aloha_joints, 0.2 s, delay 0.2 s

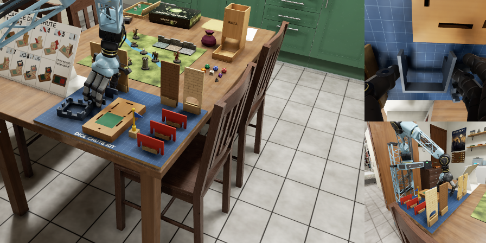R joints 44 61 45 99 -43 43 -155, 727 -96 66, -1 19 -98, -99 10 3, 88, tips 0 -55 176, 30 75 178, 0 56 181, -30 75 178. Torso joints 540. Base. Camera -424 -832 855, 78 27 -57, 35 -93 5
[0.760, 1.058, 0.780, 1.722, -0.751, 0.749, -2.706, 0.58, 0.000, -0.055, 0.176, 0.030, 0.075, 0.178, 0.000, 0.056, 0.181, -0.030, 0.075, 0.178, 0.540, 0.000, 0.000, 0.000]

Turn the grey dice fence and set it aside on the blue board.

[0.759, 1.060, 0.779, 1.721, -0.750, 0.751, -2.705, 0.84, 0.000, -0.074, 0.175, 0.030, 0.075, 0.178, 0.000, 0.080, 0.178, -0.030, 0.075, 0.178, 0.540, 0.000, 0.000, 0.000]
